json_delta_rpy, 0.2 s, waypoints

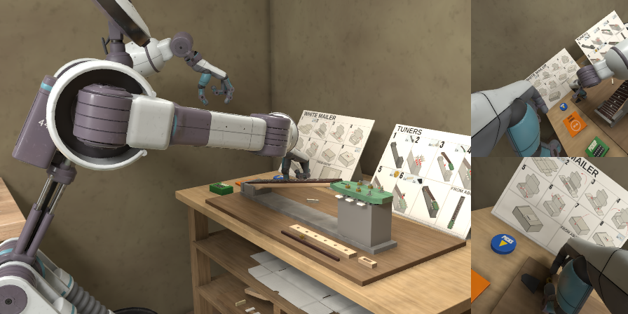R 825 367 21, 0 0 -100, 98 20 0, 11, tips 24 36 133, 26 81 135, 8 54 93. L 562 517 352, 1 0 -100, -100 0 -1, 42, tips 22 -16 147, 21 -101 148, 9 -55 93. Base. Camera -19 -1274 566, 33 92 -23, 94 -35 -4

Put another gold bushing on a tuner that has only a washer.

{"right": {"position": {"x": 0.0, "y": -0.1, "z": 0.1}, "grip": 0.03, "thumb": {"thumb_x": 0.0, "thumb_y": 4.9, "thumb_z": 0.0}, "index": {"index_x": 1.0, "index_y": -5.0, "index_z": 0.0}, "middle": {"middle_x": -0.1, "middle_y": 0.0, "middle_z": 0.3}}, "left": {"position": {"x": -0.1, "y": 0.0, "z": 0.0}, "thumb": {"thumb_x": -0.9, "thumb_y": -0.8, "thumb_z": -0.2}, "index": {"index_x": -0.1, "index_y": 0.0, "index_z": 0.0}, "middle": {"middle_x": 0.0, "middle_y": 0.0, "middle_z": -0.5}}}
